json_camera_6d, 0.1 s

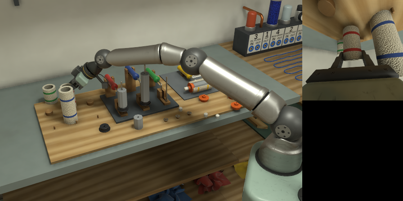R -354 -48 1413, -76 53 39, -6 54 -84, 55. Base. Camera 825, -1 -84 -54
{"arm": {"position": [-0.354, -0.048, 1.413], "rotation": [0.652, 0.660, 0.373, -0.061, 0.537, -0.842], "gripper": 0.055}, "base": [0.000, 0.000, 0.000]}

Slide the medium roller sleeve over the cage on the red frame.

{"arm": {"position": [-0.347, -0.078, 1.390], "rotation": [0.648, 0.681, 0.341, -0.122, 0.534, -0.836], "gripper": 0.050}, "base": [0.000, 0.000, 0.000]}
